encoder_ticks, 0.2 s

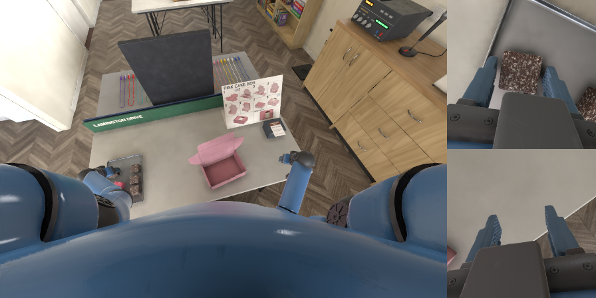R joints 26 -12 114 4 -81 -12, 416 -357 141, 36 -9 -93, -23 -97 0, 61. L joints 63 24 49 18 -53 -43, 381 686 34, 39 21 -90, 47 -88 0, 63. Torso joints 774. Base. Head 0 63. Camera 93 0 919, 45 0 -89, 0 -100 0
2338,1917,3346,2099,1127,1914,61,2766,2322,2607,2255,1448,1555,63,774,0,0,2048,2048,2765

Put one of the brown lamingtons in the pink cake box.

2339,1917,3346,2099,1127,1913,61,2765,2324,2601,2256,1452,1555,63,774,0,0,2048,2048,2765
